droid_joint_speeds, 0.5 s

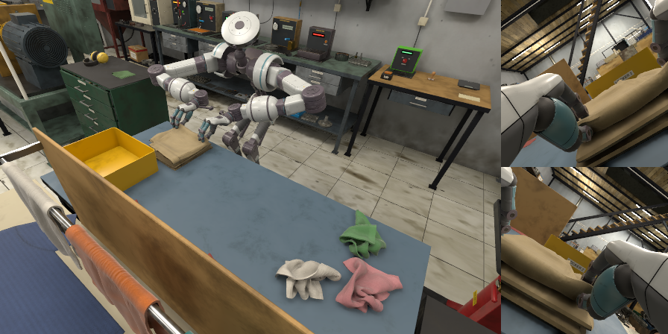R joints 115 38 -95 129 -4 -89 93, 738 0 61, 66 3 -75, 75 4 66, 3, tips 23 49 151, 30 73 155, 6 73 154. L joints -44 115 61 134 -7 -64 104, 738 209 60, 66 -5 -75, -75 6 -66, 4, tips 23 -50 151, 30 -74 155, 6 -74 155. Torso joints 267. Base. Camera 1586 1126 825, -65 -45 -61, -60 80 5

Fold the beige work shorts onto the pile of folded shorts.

[0.02, 0.00, 0.00, -0.03, 0.02, 0.03, 0.00, 0.94, -0.006, -0.059, 0.021, 0.001, 0.043, 0.014, -0.001, 0.023, 0.010, 0.01, 0.02, 0.01, -0.03, 0.03, 0.02, 0.00, 0.93, -0.008, 0.060, 0.023, 0.002, -0.042, 0.016, -0.001, -0.023, 0.009, 0.002, 0.000, 0.000, 0.000]
